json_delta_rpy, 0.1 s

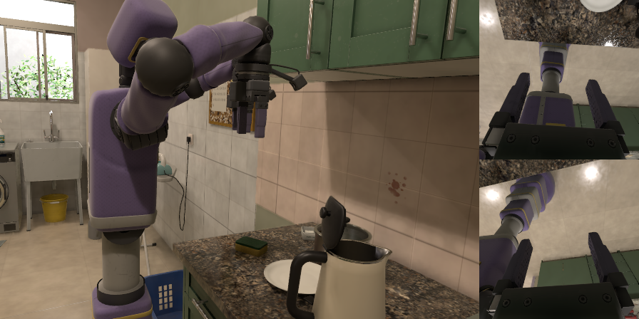R 213 -297 442, 0 0 -100, 0 -100 0, 68. L 329 -5 424, 0 0 -100, 0 -100 0, 68. Camera -95 -917 494, 42 90 -16, 91 -41 4

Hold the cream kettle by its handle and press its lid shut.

{"right": {"position": {"x": 0.1, "y": 0.2, "z": -7.1}}, "left": {"position": {"x": 0.4, "y": -0.1, "z": -8.1}}}
